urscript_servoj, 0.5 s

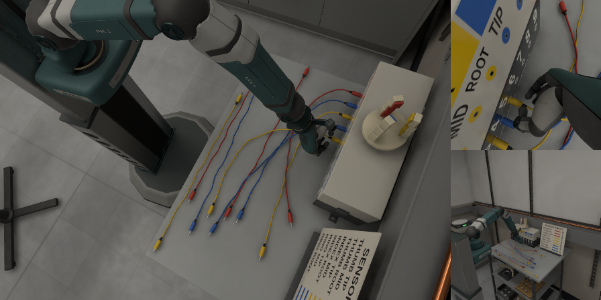R joints -4 68 83 3 123, 724 61 49, 62 54 -57, -8 -67 -73, 10, tips 17 29 106, 18 65 108, 6 44 73. Torso joints 809. Base. Camera 642 -305 945, -22 25 -94, 94 33 -13
servoj([-0.0615, 1.1814, 1.4491, 0.0502, 2.1497])
rq_move(228)
set_thumb([0.017, 0.029, 0.106])
set_index([0.018, 0.065, 0.108])
set_middle([0.006, 0.044, 0.073])
set_torso([0.809])
set_base([0.000, 0.000, 0.0000])

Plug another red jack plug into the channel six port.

servoj([-0.1058, 0.9658, 1.8020, -0.1298, 1.9509])
set_index([0.017, 0.064, 0.108])
set_middle([0.006, 0.044, 0.074])
